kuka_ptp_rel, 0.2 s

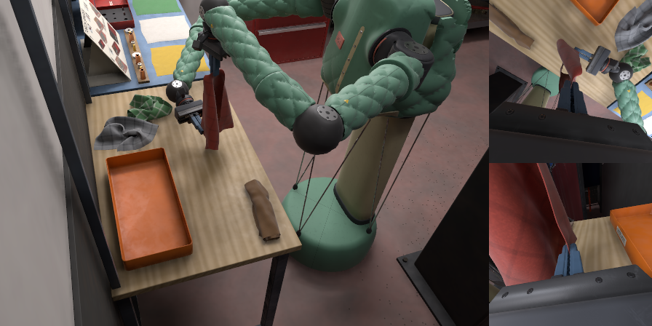R joints 67 40 -88 100 -24 42 -93, 704 46 981, -23 96 -17, 97 24 0, 2. L joints 99 35 -83 114 102 -97 -75, 659 44 1222, 0 -1 -100, 42 -91 0, 3. Torso joints 732. Base. Camera 967 1176 2011, -25 -65 -72, -95 31 5

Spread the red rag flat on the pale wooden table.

R: PTP_REL {A1 0.98, A2 -0.33, A3 -0.60, A4 -0.54, A5 -0.55, A6 1.06, A7 0.54}
R: GRIP(0.4)
L: PTP_REL {A1 -0.04, A2 0.11, A3 0.01, A4 0.20, A5 -0.01, A6 0.03, A7 0.09}
L: GRIP(5.6)
